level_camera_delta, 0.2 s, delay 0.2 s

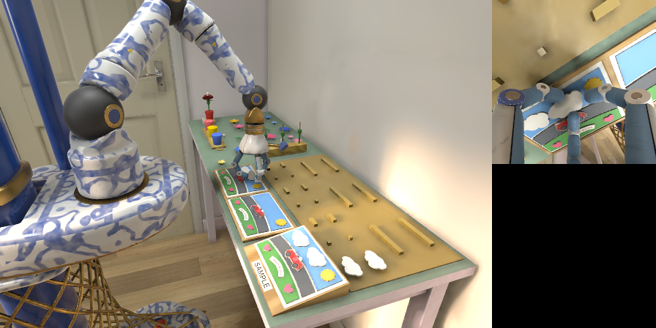R 10 458 824, -4 99 -13, -70 -12 -71, 32, tips 0 -24 133, 21 12 132, -21 12 132. Base. Camera 470, -1 44 90, 100 3 0

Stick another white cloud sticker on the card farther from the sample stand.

R500505500500500500499t500500500i500500500m501500500 B500500500
